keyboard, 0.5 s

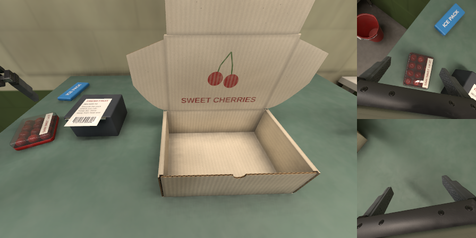R 506 199 307, -37 89 25, 57 0 82, 110. L -430 200 290, -19 89 41, 90 0 43, 110. Base. Head -1 41. Camera 309, 0 66 75, 100 0 0

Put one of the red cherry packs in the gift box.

L> d25 f42 s6
